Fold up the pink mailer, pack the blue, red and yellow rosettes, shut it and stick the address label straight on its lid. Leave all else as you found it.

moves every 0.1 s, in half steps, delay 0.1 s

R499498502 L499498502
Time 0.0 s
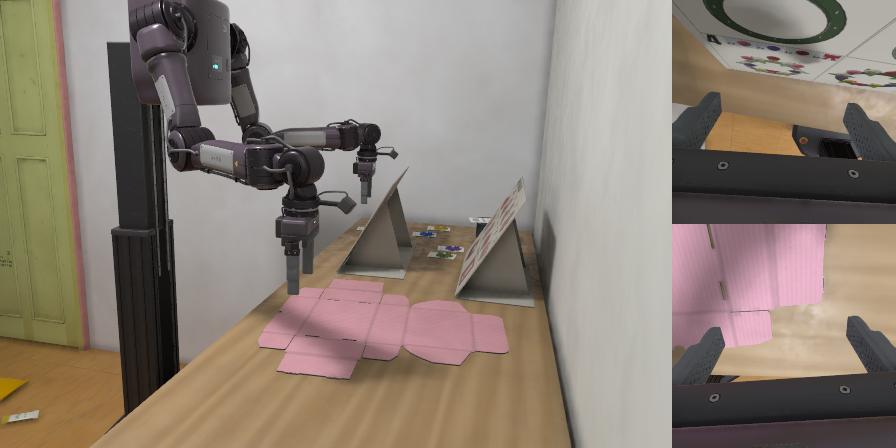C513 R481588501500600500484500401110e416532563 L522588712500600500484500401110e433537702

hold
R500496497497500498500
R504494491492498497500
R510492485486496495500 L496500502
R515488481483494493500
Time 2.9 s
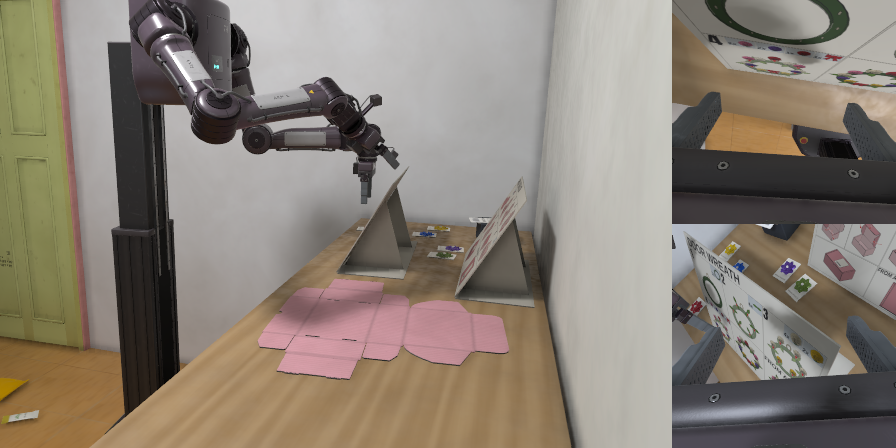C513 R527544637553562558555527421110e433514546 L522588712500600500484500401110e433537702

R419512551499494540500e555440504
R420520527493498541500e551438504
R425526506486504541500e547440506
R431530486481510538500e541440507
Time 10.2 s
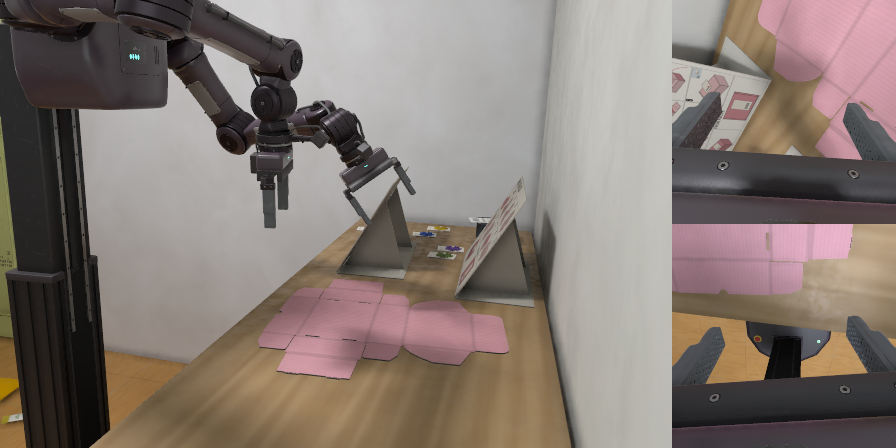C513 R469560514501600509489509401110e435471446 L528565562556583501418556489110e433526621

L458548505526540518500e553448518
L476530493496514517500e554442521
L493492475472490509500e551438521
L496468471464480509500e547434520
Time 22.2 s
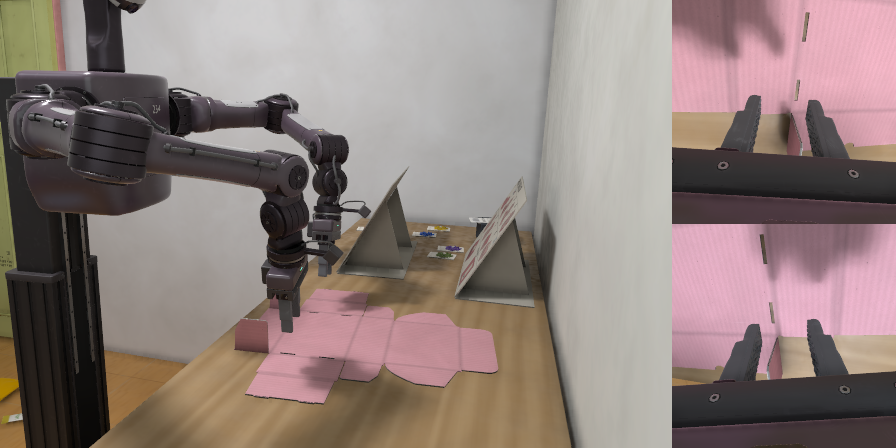C513 R479607493503598519481519404040e424518432 L494607567497598482481481404040e458516639

R584546463486498502500 L592546501513500495500
R582554469490490500500 L587554497509508497500
R573552475494484498500e548520578 L578552496507516497500
R542532485497488498500 L546532498502514497500
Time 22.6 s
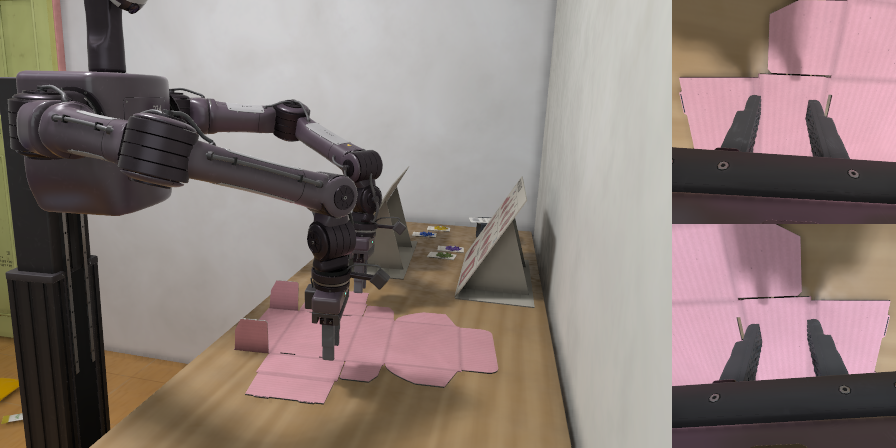C513 R498617485501600510484510402040e435522446 L514617568497599490478490403040e466520622

R513508495
L494498501
hold
hold
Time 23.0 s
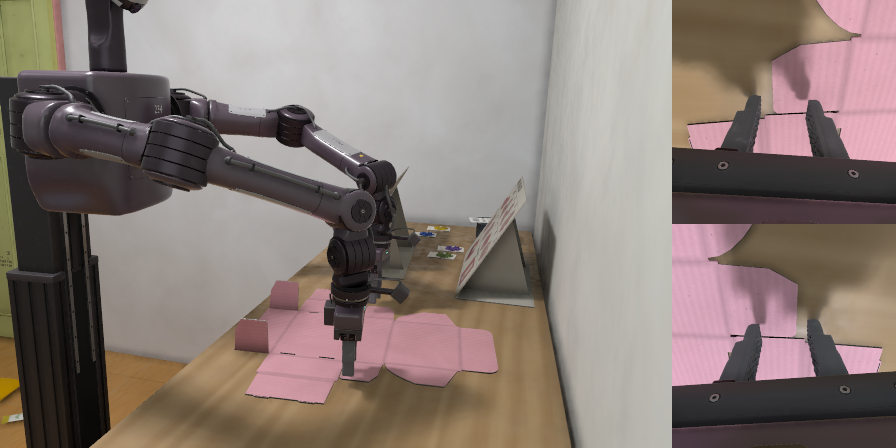C513 R504621483501600508489508401040e439523451 L521621567498600491472491404040e468521616

hold
R497502500 L500502500
hold
hold
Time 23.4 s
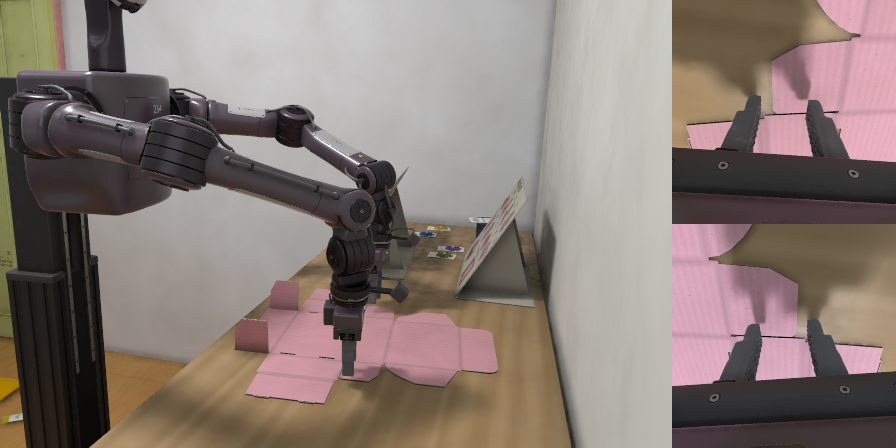C513 R504621483501600508489508401040e439523452 L521622567498600491472491404040e468522615

R496498499 L497498500
hold
hold
R499514502 L498514496
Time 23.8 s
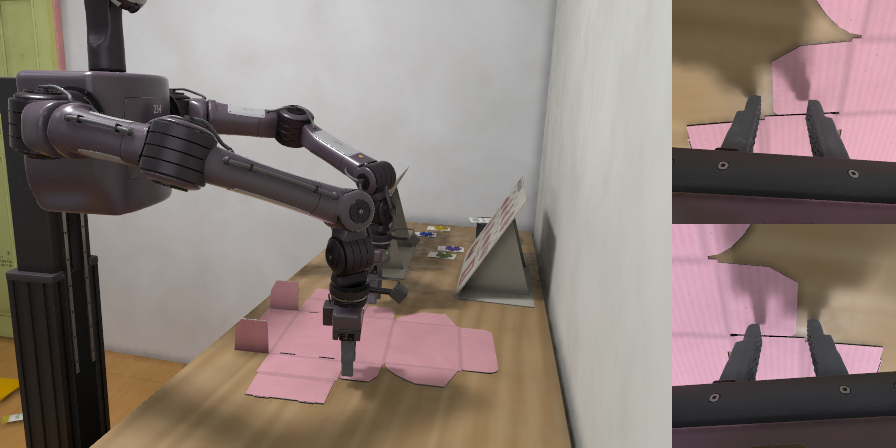C513 R504621483501600508489508401040e439523451 L521622567498600491472491404040e468522615

R500528503 L497528493500498500500
R499526504 L496526492
R500514507 L496514492
R499504512 L494506488
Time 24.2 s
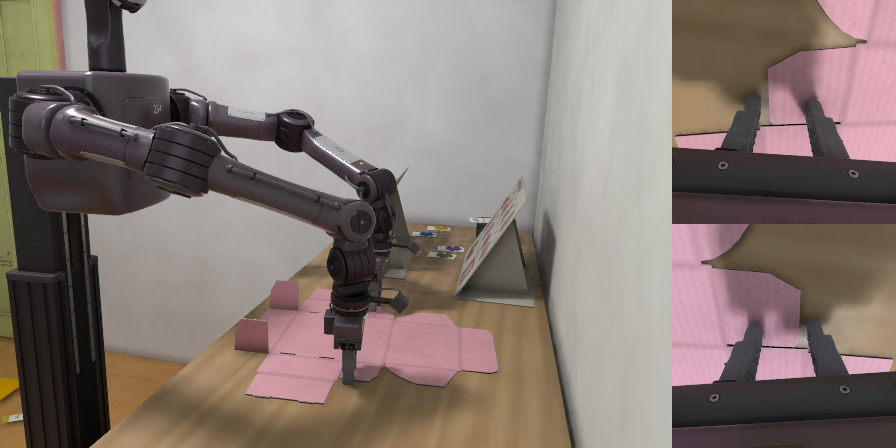C513 R504626483501600508489508401041e439526453 L521626566498600492473492404040e468524613

R500504517 L493506483
R501504516504498498500 L494504481497502500500
R501502513505498493500 L493504483493502495500
R500500510504498481500 L495500487488502482500e490494546
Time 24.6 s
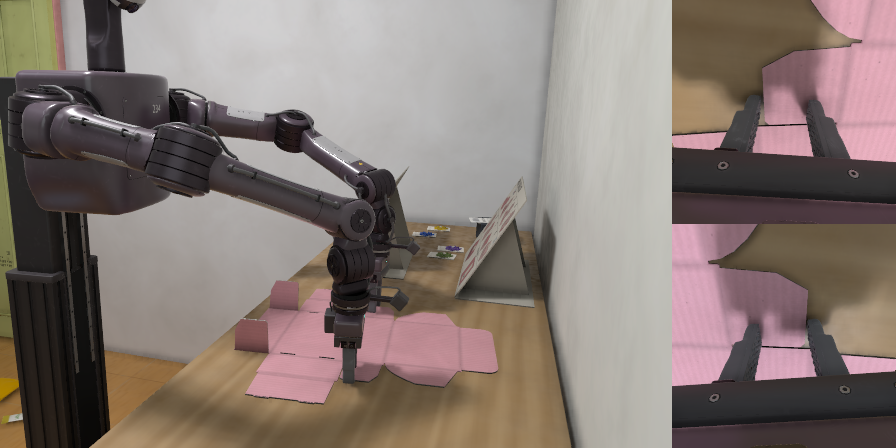C513 R504626485502600508490508401041e440526455 L521626565499600493473493404041e468525611

R500494507505500469500 L495496489484500474500
R500488507508508471500 L495490489482492477500
R500482510511516481500 L495484489483484486500
R502476514510516492500 L496474488488484496500
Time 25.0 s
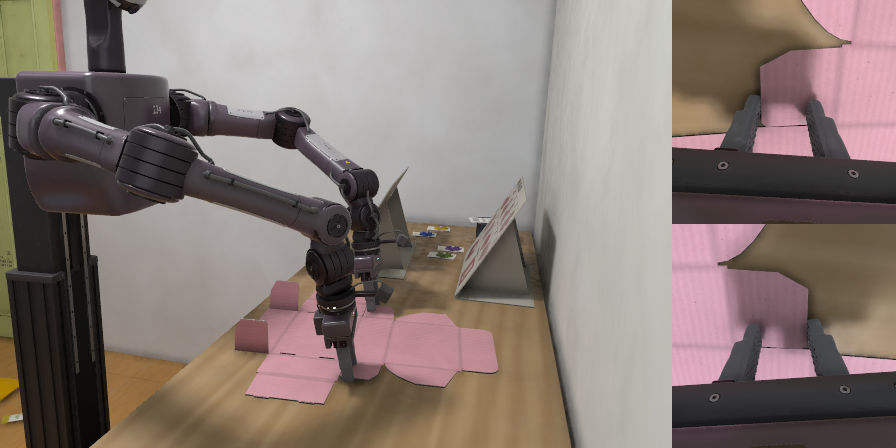C513 R505625485520598509487512402041e433526444 L521625564515598484476489404041e465524624

R502470518509510501500e505490503 L495468482492490504500
R503464517504502508500e516480519 L495464482499498509500
R502458526504494512500 L491460474501506513500
R506456541508494510500 L491458460498508513500
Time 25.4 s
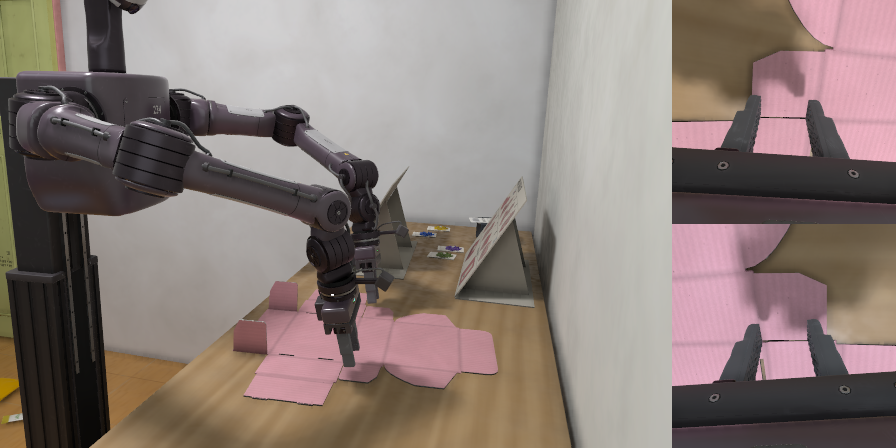C513 R506618489518597512482516403040e433524443 L520618560513597482481484403040e465522625

R507464553513496509500 L488464448491504513500
R510478563520498507500 L483478437483502515500
R511494568527498504500 L482492431475502514500
R509512567533498501500 L484510433471502514500
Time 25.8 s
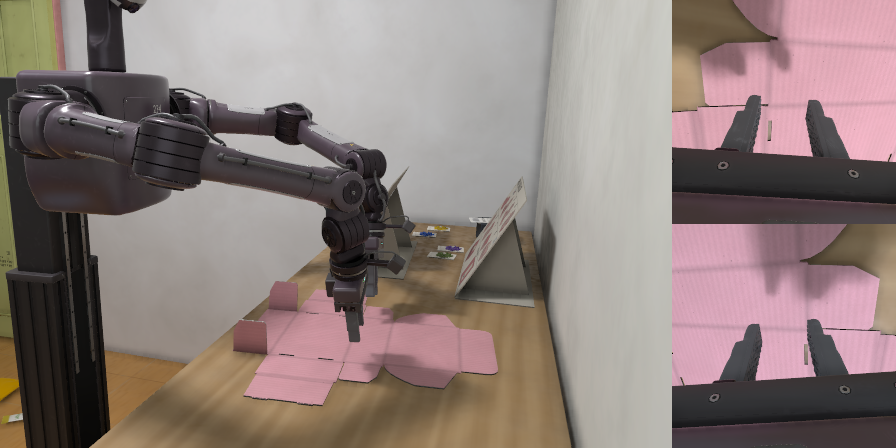C513 R508612501512596525483526405040e437522448 L517612548502596472480473406040e467521619

R508524562533498501500 L487524438469502513500
R506534543528498502500 L490536454475500512500
R503538527520500502500 L492538473482500509500
R500534514512500501500 L495532487489500505500e499522480
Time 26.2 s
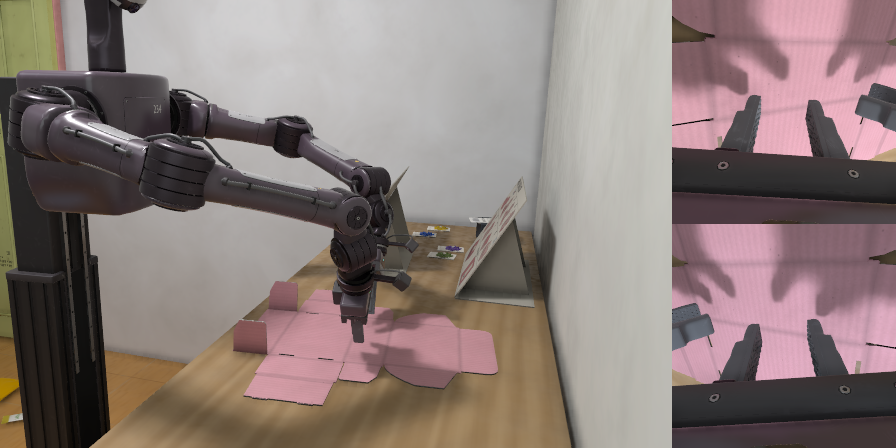C513 R510618513510589545484546413040e438530452 L516618536492588454483453413040e467529615

R497518505e505508513 L497518498e504506483
R495478494494500501500e508480506 L497478508507500497500
R492442480483500503500e506458499 L500442522517500497500
R485428463478500504500e507446493 L500426539522500496500
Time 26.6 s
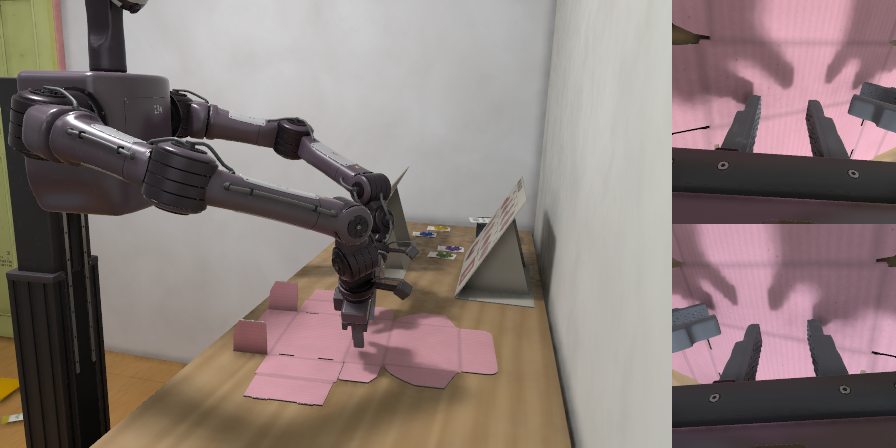C513 R511618513509589545483546413040e438532453 L516618536492589454483454413040e467529614

R473432447475500504500 L494432557525500496500
R461448434477500506500 L487448574525500496500
R448466427479500505500 L479466586521500498500
R437486419482500505500 L473486595517500497500
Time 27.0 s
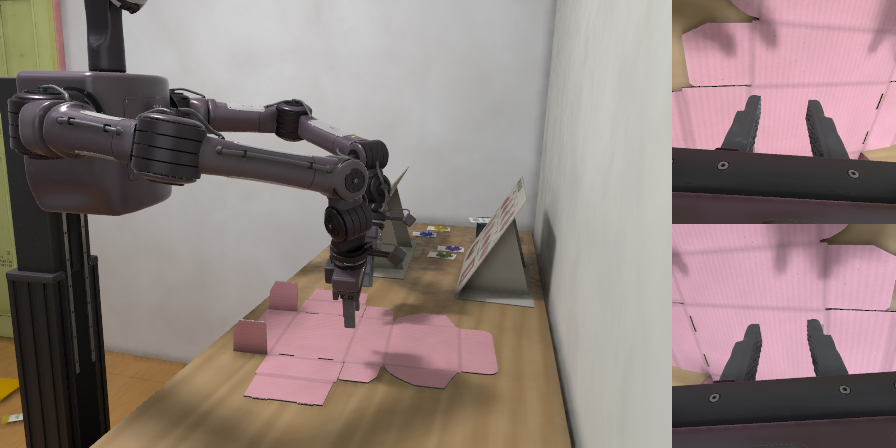C513 R504605500506595529482530406040e437520448 L514605550495596471482470406040e467519620

R431500418483500503500e463484448 L468502602517500497500
R428516418485500504500 L465516602517500497500
R433526422486500502500 L466524598514500498500
R435540425486500502500 L466538594514500498500
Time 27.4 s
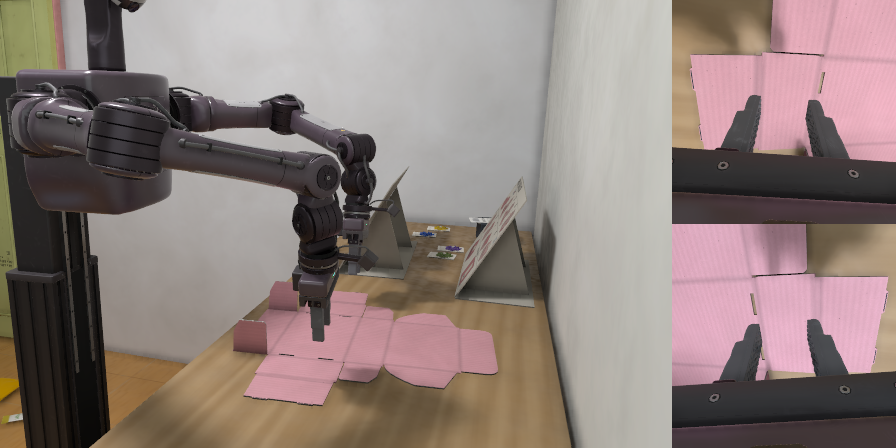C513 R490606482504598517481518403040e427517435 L508606572497598483482482403040e461516634

R441548430488498504500 L469550586513502499500e480506532
R449560437491490503500 L476562576510510500500
R459564447494484501500e479514485 L483562563506518499500
R476542468497488500500 L488540538
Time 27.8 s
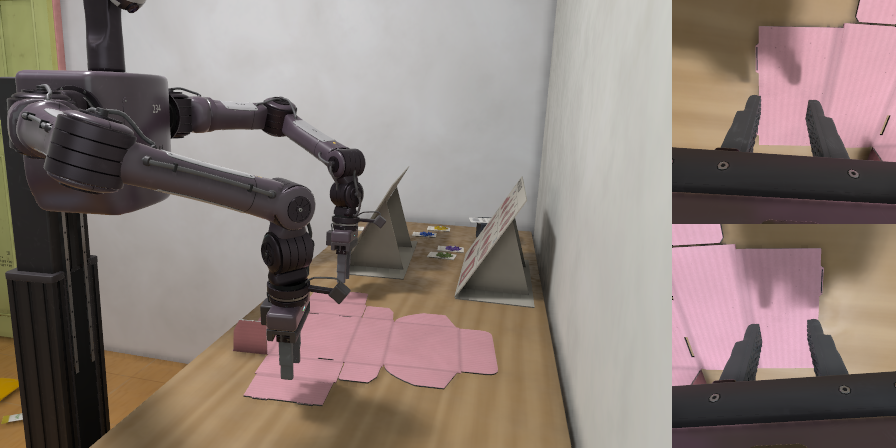C513 R478618468501600509486510401040e418520427 L502618590498600491477490403040e455517643

L496512512501504498500
hold
hold
hold
hold
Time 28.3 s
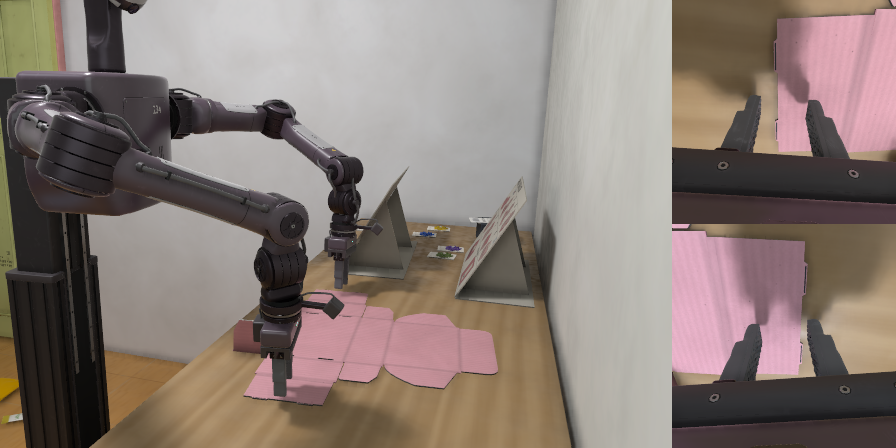C513 R476622465501600509489509401040e417521426 L501622593498600492473491404040e454519644

R497496500 L497496500
L497494500
hold
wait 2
R531492522500504500500 L519492462500494500500
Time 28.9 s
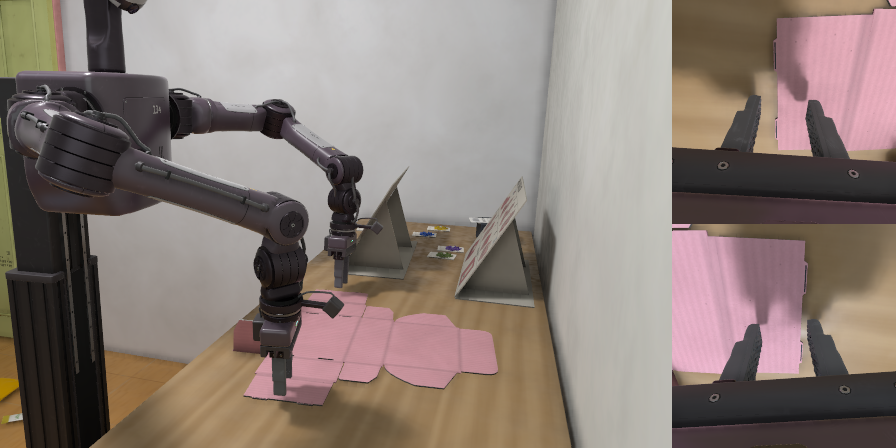C513 R476621465501600509489509401040e417521426 L501621593498600492473491404040e454519645

R565486543500510500500 L541488424500490500500
R581490552500510500500 L554492408500492500500
R581500549 L558498414500494500500
R582504547501496498500 L557502418500504500500e542506395
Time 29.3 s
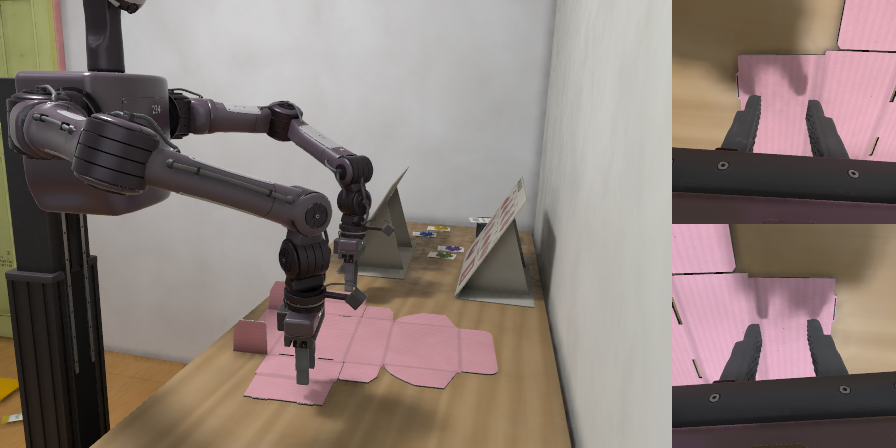C513 R488620473501600509484509402040e426522435 L509620580498600491478491403040e461520633

R578506542500488497500 L553506427498512499500
R548504526498490499500 L534504455500510497500
L509502487
hold
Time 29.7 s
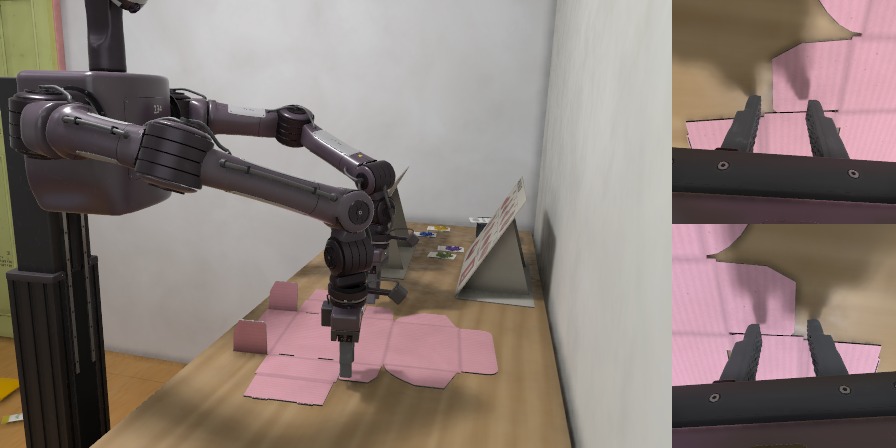C513 R504621481501600509489509401040e438524450 L520621565498600491473491404040e468522614

hold
hold
hold
R498502499
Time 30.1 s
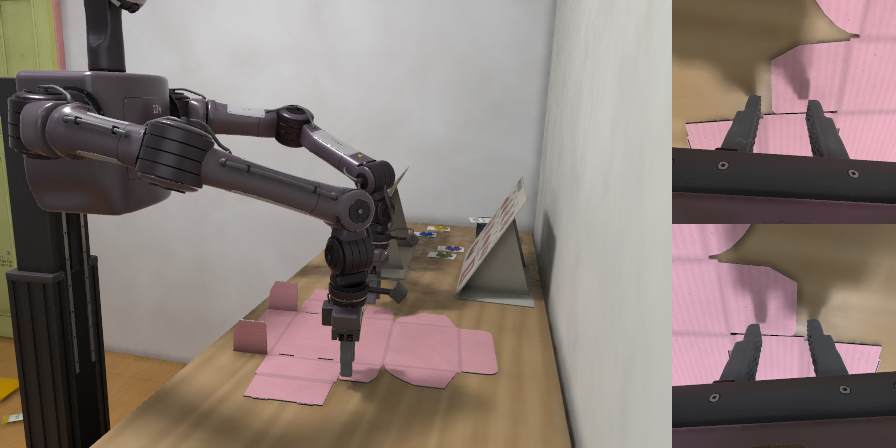C513 R503621481501600508489508401040e438523450 L520621565498600491473491404040e468522614

L498500503
R496500499 L496500502
hold
hold
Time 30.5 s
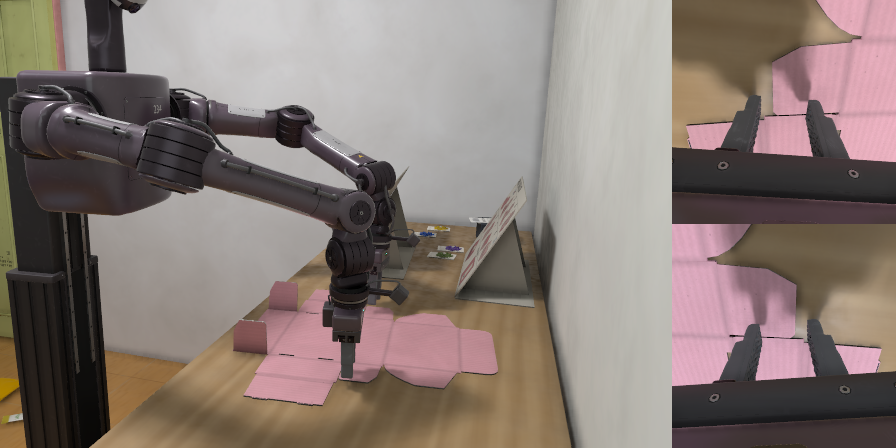C513 R503621481501600508489508401040e438524450 L520622566498600491473491404040e468522614

hold
R499514502 L498514499
R499528504 L498528496
R498524506 L497524493
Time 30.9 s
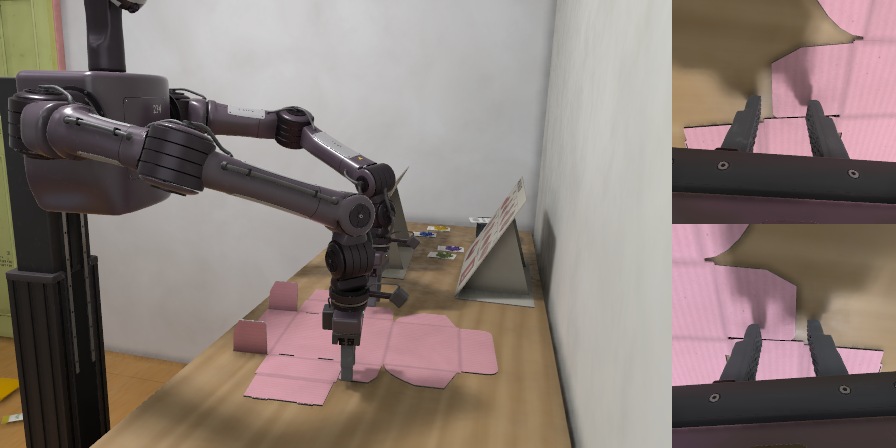C513 R503624481501600508489508401040e438524451 L520624565498600491473491404040e468523614

R500512507 L496512492
R498504510 L494504488
R500502517 L493504483
R500502517 L494504481
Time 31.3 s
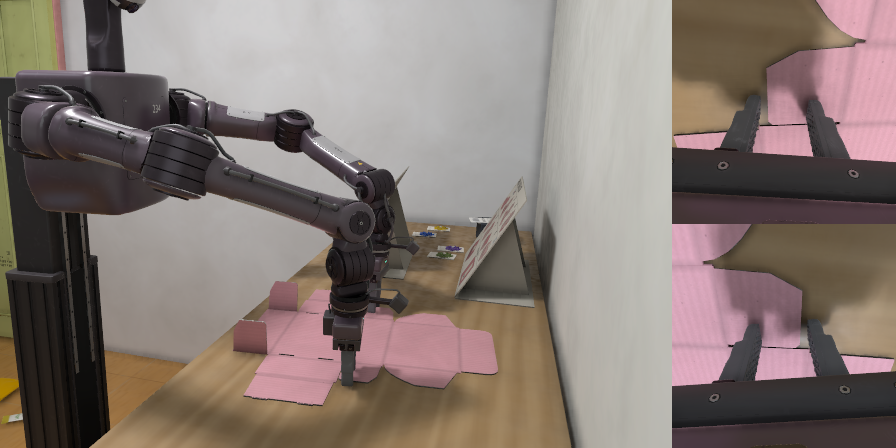C513 R504626483501600508489508401041e439526453 L520626564499600492473492404041e468525612

R501502513 L495504482
R499502509 L495502487
R499502509 L495502487
hold
hold
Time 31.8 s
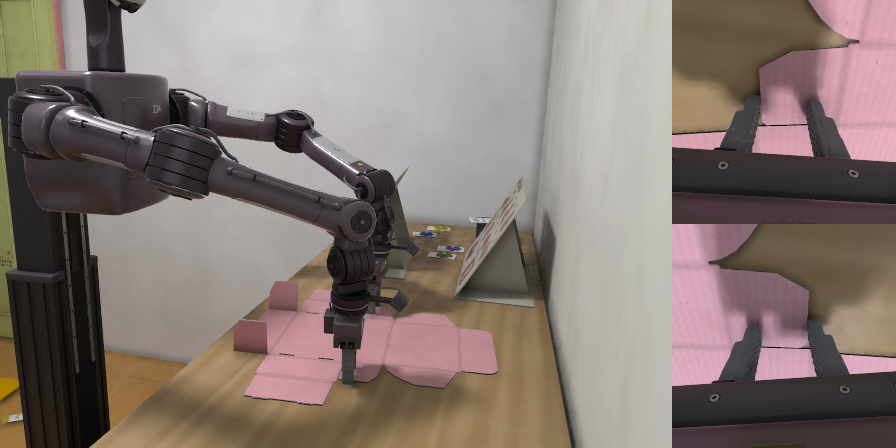C513 R504626484501600507489507401041e440527455 L520626563498600494474493404041e469525610

R499500509505498493500 L495500487492502497500
R499498509506498487500 L495498487490502490500
R500496507506498477500e478496455 L495498487487502481500
R499496509505498469500 L495496487484502474500e483502563
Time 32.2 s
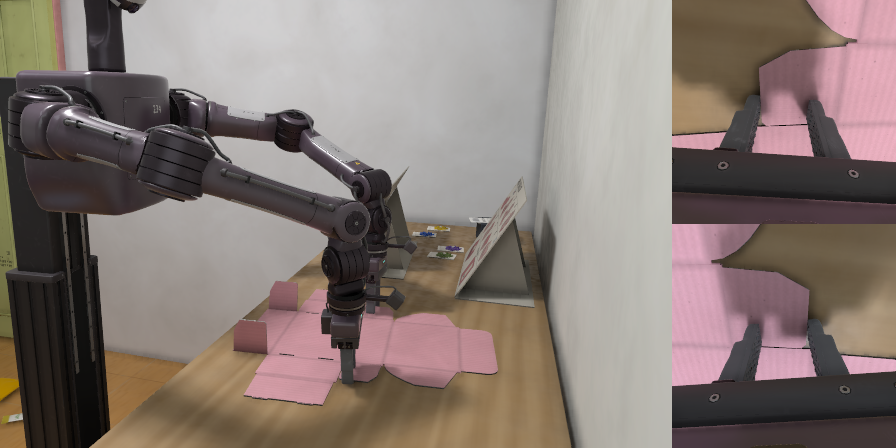C513 R504626484507599508490508401041e438527451 L520626563504600491473492404041e468525614

R501492508505504472500 L496492488483496476500e482500558
R501490508509514480500 L498490486483488483500e482506543
R503488509513522485500 L499488487482478490500e487508530
R502484511515524493500 L498484489484476499500
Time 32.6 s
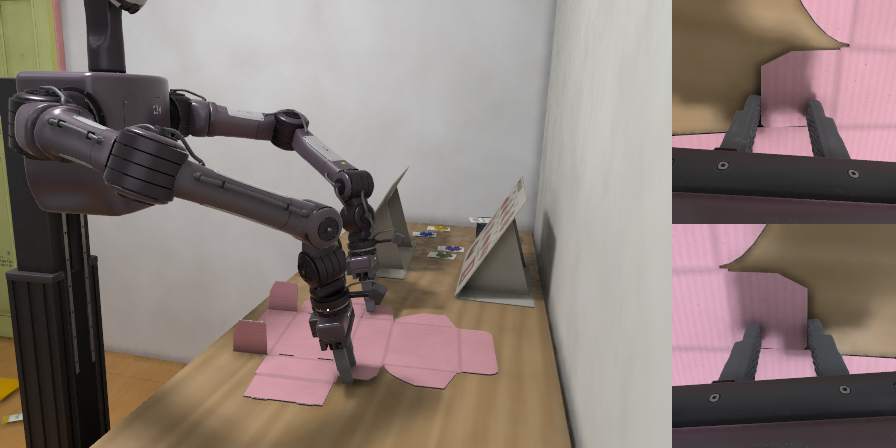C513 R504625484525596509484513402041e431526440 L520625562520596482478487403041e464525626

R501476516513512502500 L495478487488488506500
R503470519510498507500 L494470481493502510500
R502478518507494505500 L494478481496508509500
hold
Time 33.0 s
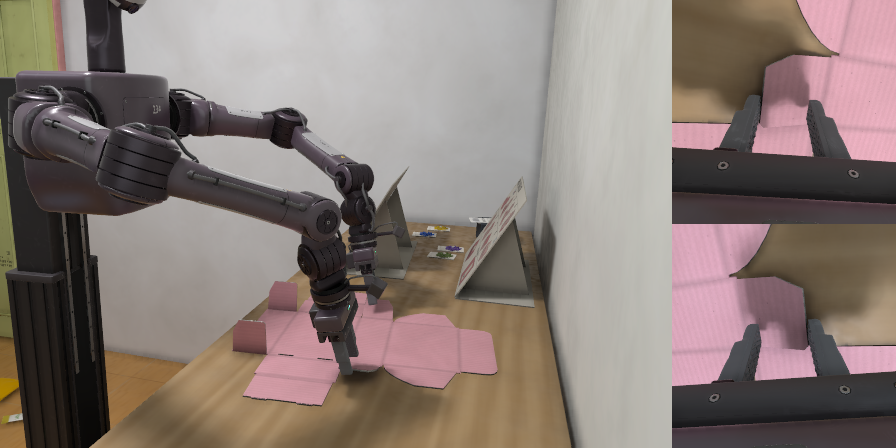C513 R505620485524596513477519405042e429525438 L520620562518596479486482403041e463524629

hold
R499500512504498501500
hold
hold
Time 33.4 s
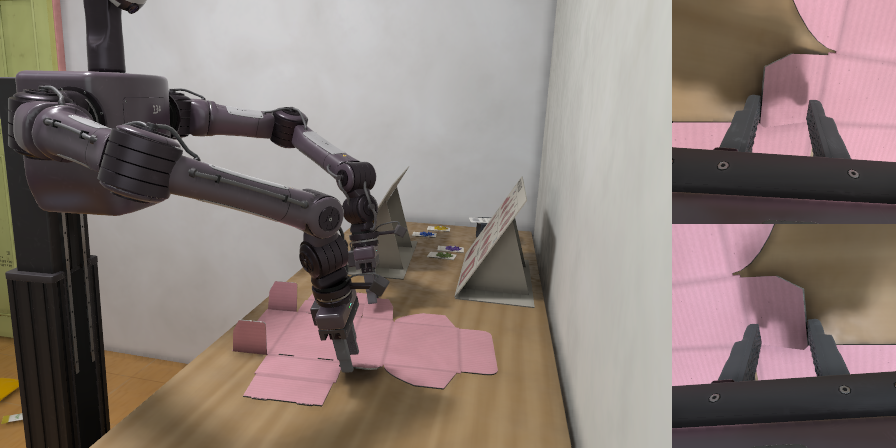C513 R505620485523596513478519404042e430525439 L520620562516596479485481403041e463524628

R502480526500492507500 L493480475503508507500
R504462539500486514500 L490462462505514513500
R509458557508488513500 L487460442497510515500
R509472565516494509500 L484472435488504514500
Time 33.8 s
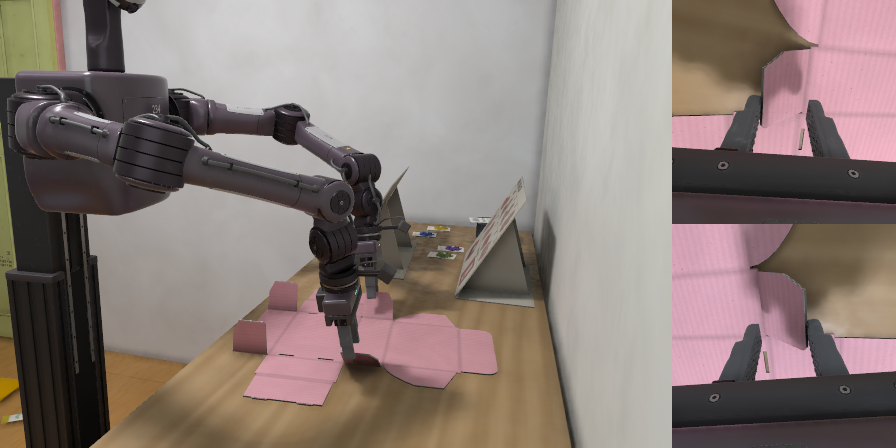C513 R505615490516598514482517403041e433522443 L519615557509598481480483403040e465521623

R511482568524496504500 L484482433481504513500
R511494568529498503500 L482494431474504513500
R510512566533498501500 L482512434469502513500e505528479
R509528557533498501500 L487528442469500513500
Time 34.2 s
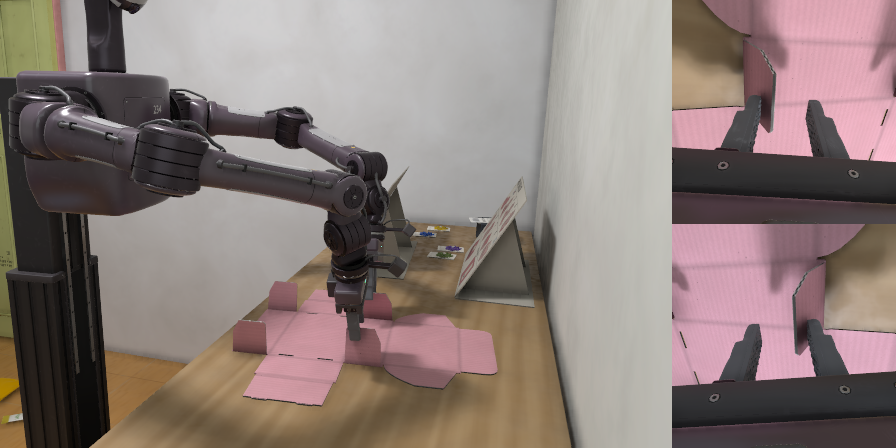C513 R508612504511594532484534407041e437524448 L516612542499594466481466408040e467523617

R506538541526500501500 L491536460476500513500
R503540524518500503500 L494540477484500509500
R499530512510500502500 L496530488491500503500
R498512503503500500500 L497514498497500500500
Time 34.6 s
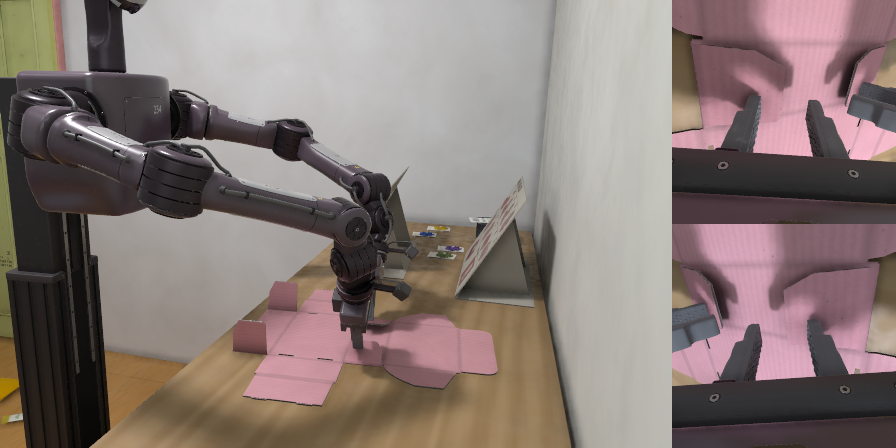C513 R510621512509587548483549414040e437533452 L515621534491587452484451414040e467530614

R493478493493500500500e507478500 L497478508508500499500
R490444479483500503500 L500444522518500498500
R484426460475500504500 L499426543522500496500
R471430448474500506500 L492430560525500496500
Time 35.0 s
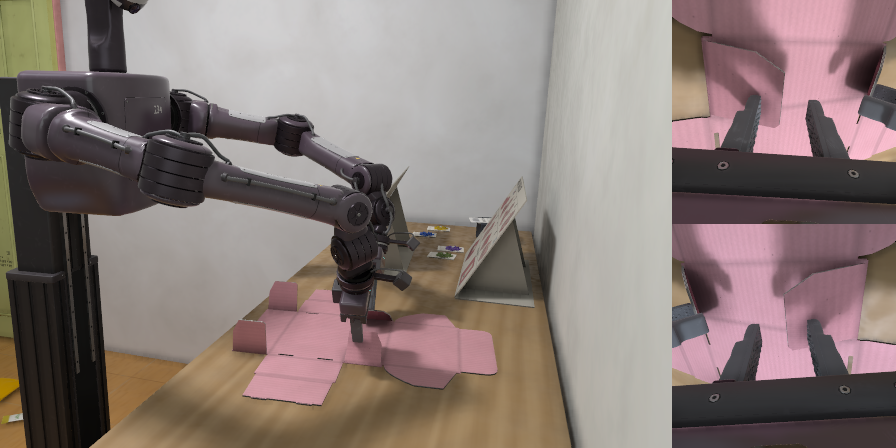C513 R509613509508591541483542411040e438529451 L516613537493591459483458411040e467527614

R458448434478500504500 L485448577523500494500e498450530
R448468427481500503500 L478468587519500497500
R437488419482500505500 L471488594518500498500
R433504417485500504500e464486450 L467504599517500497500
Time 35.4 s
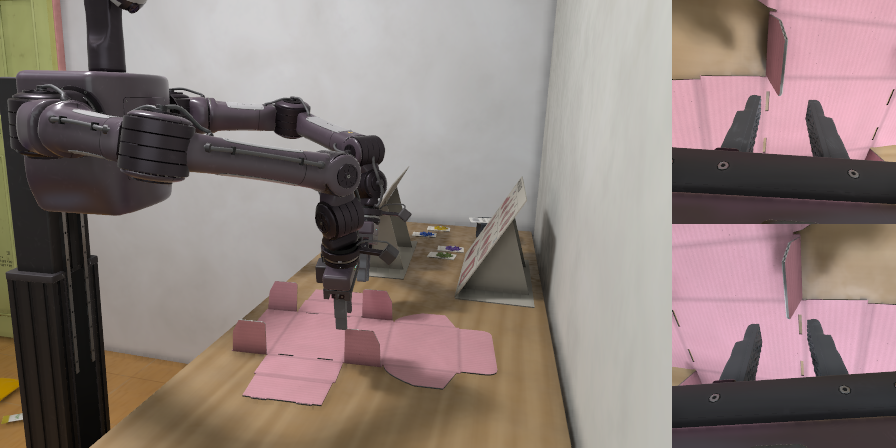C513 R500604494505597525482526405040e434519443 L512604555496596474483474405040e466517623

R431516418485500504500 L466516601517500497500
R430526422486500502500 L466526598516500499500
R437538427486500502500 L468538592513500499500
R443550431488498504500 L469550586511502498500
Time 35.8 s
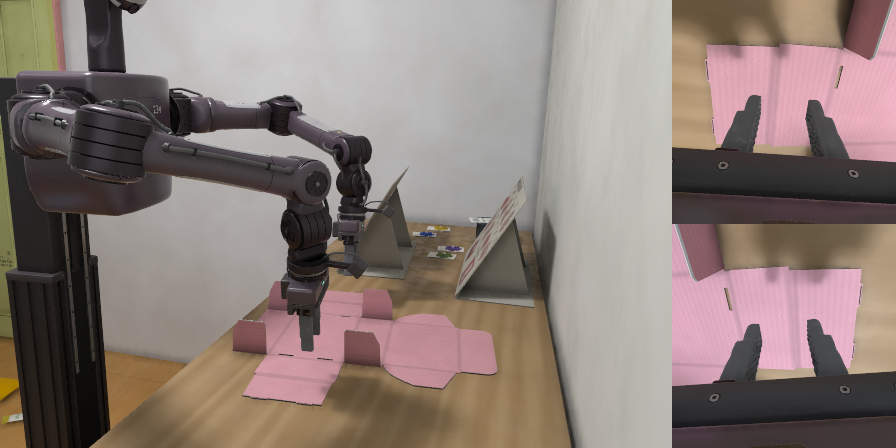C513 R485608476503599515481515403040e423518431 L505608576498599486482485403040e459516636

R450560439492490501500 L477560574508510499500e483514525
R461562448494482501500e480514486 L484562562506518499500e489510512
R476540468 L489538536
L494512513501504498500
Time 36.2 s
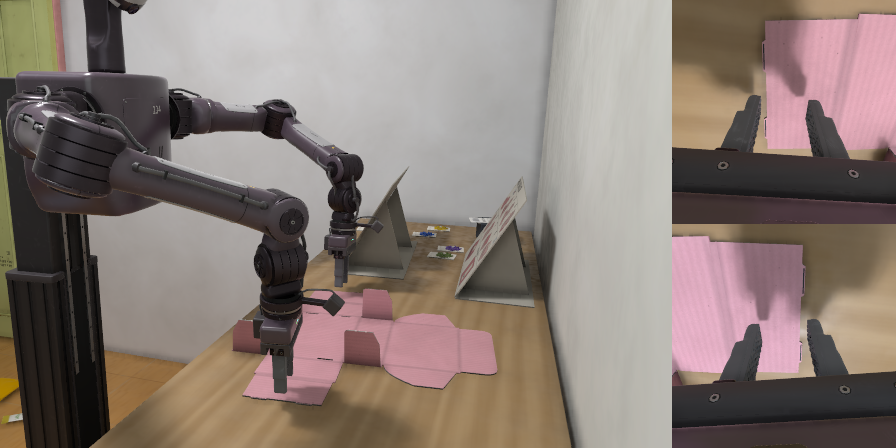C513 R476621464501600509489509401040e416521426 L501621591498600491474491404040e454519644

hold
hold
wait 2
R499498502 L498498499
L498496499
